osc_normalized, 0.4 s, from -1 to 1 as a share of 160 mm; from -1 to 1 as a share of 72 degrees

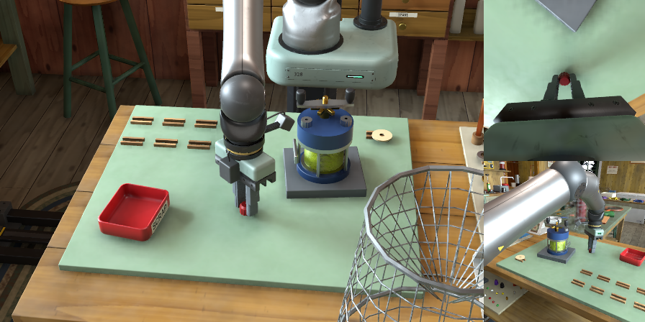R 712 -74 32, 0 0 -100, 67 74 0, 22. Base. Camera 1685 81 855, -79 -13 -59, -14 99 -3

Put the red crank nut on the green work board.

[0.004, 0.001, 0.000, 0.000, -0.001, -0.008, 0.42, 0.000, 0.000, 0.000]
